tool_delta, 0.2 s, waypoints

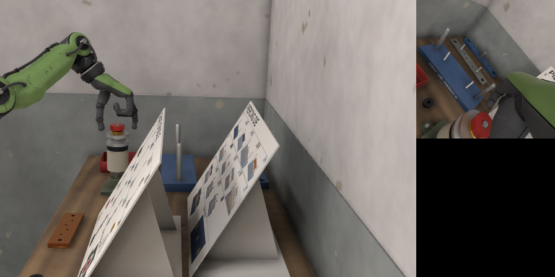R -221 337 1416, 6 99 -14, 95 -1 32, 47, tips 15 4 124, 15 89 126, 7 43 74, -10 40 66. Base. Camera 518, 1 25 97, 100 -3 0

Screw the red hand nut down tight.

R499501473500500500501t500500501i500500500m500500500r500500500 B500500500
